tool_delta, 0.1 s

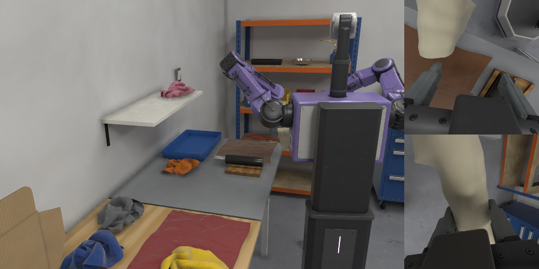R 541 597 1751, 5 87 50, 10 -50 86, 52. L 354 580 1717, 0 100 0, -11 0 -99, 94. Base. Camera 732, -1 32 95, 100 3 0

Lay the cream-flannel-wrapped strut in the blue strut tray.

R500500497499500500491 L500501500 B500500486
